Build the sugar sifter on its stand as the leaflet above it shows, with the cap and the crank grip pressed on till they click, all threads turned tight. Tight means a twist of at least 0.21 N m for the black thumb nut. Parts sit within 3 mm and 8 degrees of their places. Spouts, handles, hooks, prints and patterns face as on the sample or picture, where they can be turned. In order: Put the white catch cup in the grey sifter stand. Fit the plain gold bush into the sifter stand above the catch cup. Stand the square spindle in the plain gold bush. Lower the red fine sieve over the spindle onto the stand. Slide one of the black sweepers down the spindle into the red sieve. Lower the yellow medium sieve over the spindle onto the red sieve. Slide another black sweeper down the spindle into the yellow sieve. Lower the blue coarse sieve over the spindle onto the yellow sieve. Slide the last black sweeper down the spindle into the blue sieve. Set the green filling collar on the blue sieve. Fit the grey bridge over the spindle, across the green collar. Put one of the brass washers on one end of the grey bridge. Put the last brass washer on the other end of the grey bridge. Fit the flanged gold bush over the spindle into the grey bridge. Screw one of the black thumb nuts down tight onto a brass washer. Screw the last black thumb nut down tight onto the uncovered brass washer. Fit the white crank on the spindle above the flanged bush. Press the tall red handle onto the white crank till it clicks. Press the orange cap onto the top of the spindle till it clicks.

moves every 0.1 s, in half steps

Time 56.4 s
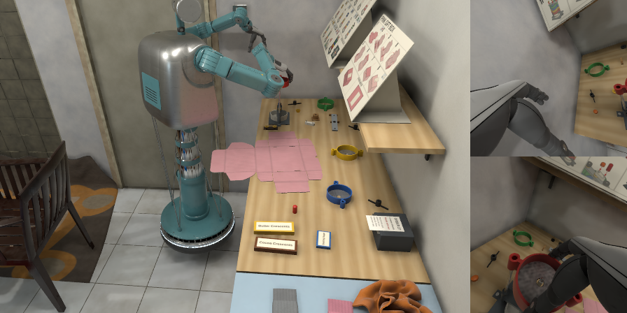C532 R553688749503596528599500489096t515488623i521601625m505600625e535664669 L524655793500600500421500438096t515512623i521394624m504394625e444632812

hold
R500500500
R500502500
R500514500
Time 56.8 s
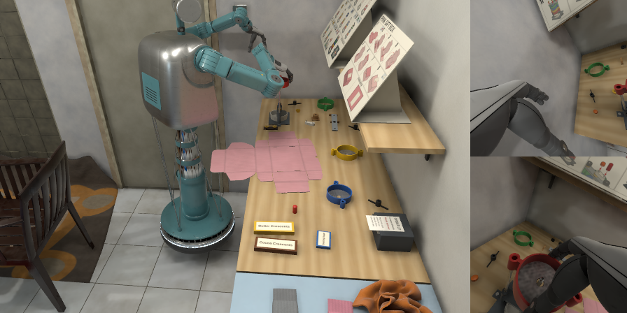C532 R553689749503596529599500489096t515488623i521601625m505600625e535665668 L524655793500600500421500438096t515512623i521394624m504394625e444632812

R500532500
R500552500
R500566500
R500572500e487522485
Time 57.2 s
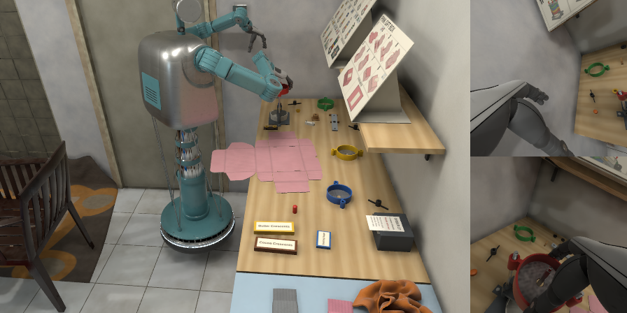C532 R553700749503596528599500489096t515488623i521601625m505600625e533669667 L524655793500600500421500438096t515512623i521394624m504394625e444632812

R500574500e487522487
R500574500e484524489
R498574500e484526491
R500568500e484522493
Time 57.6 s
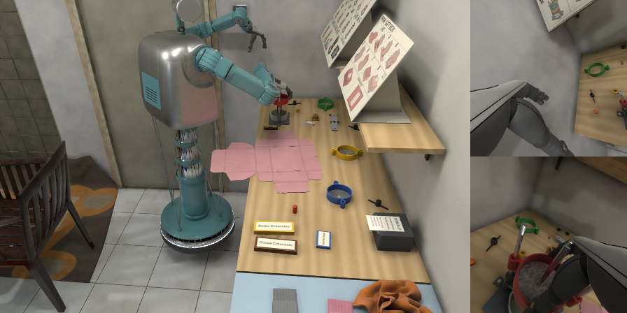C532 R553716749503596528599500489096t515488623i521601625m505600625e529674665 L524656793500600500421500438096t515512623i521394624m504394625e444632812

R498560500e486520495
R500538500
R500520500
R500508500
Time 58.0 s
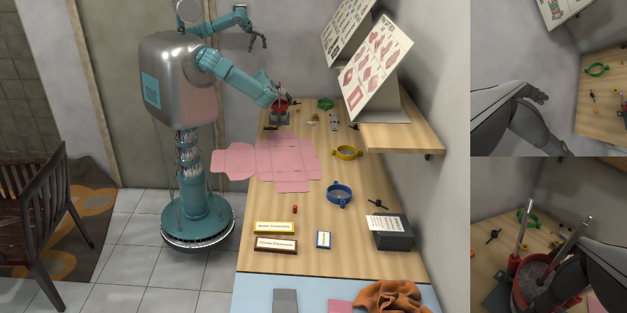C532 R553723749503596529599500489096t515488623i521601625m505600625e527677664 L524655793500600500421500438096t515512623i521394624m504394625e444632812

hold
hold
R500498500
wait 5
Rt500509502i500495501m500496500
Rt499500500i500499500m500499500
Rt500499500i500501500m500501500
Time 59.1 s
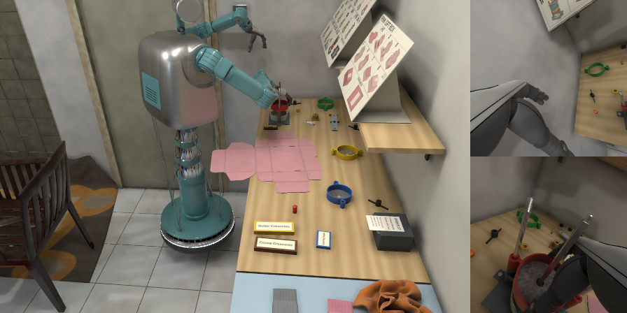C532 R553723749503596529599500489096t515487623i521601625m504600625e527677664 L524655793500600500421500438096t515512623i521394624m504394625e444632812

Rt500499499i500502500m500502500
Rt500499499i500502500m500503500
Rt500497498i500502499m500503500
Rt500494497i500507497m500509498
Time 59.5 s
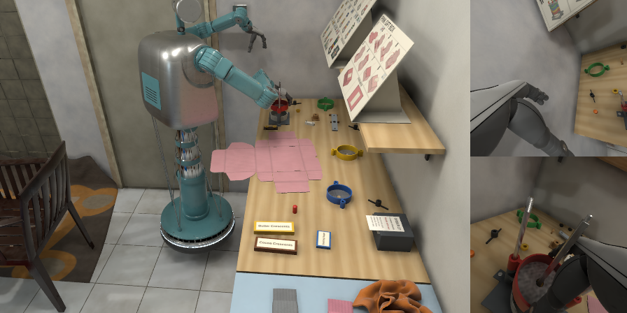C532 R553723749503596529599500489096t515485621i521604625m504603625e527677664 L524655793500600500421500438096t515512623i521394624m504394625e444632812

Rt500496498
Rt500499500m500506498
Rt500501501i500502499
R500484500
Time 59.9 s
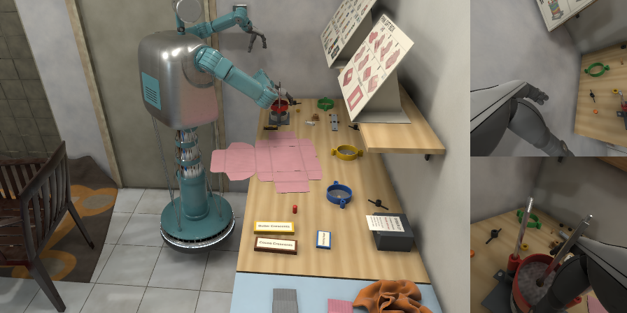C532 R553723749503596529599500489096t515482620i521611622m504611623e527677664 L524655793500600500421500438096t515512623i521394624m504394625e444632812

R500458500
R502428500
R502404500e524466505
R500390500e528458509
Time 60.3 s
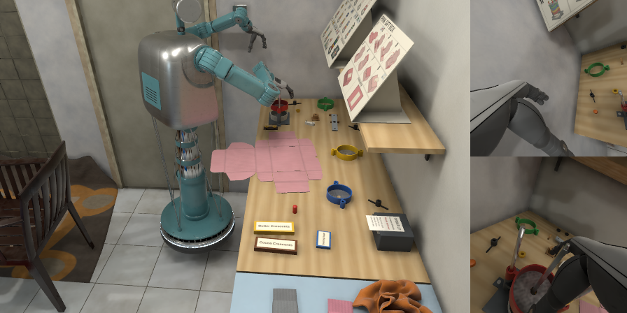C532 R553709749503596529599500489096t515482620i521611622m504612623e530672665 L524655793500600500421500438096t515512623i521394624m504394625e444632812

R500386500e525456515
R500396500500500500500e521460517
R500414500
R500442500
